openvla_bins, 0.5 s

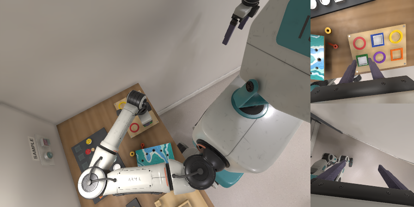R 399 -355 788, 6 39 92, 70 -68 24, 128. L -55 85 824, 6 39 92, -47 -80 37, 46. Base. Camera 835, -6 -39 -92

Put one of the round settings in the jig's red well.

128 128 128 128 128 128 255 77 173 85 135 172 236 92 128 128 128
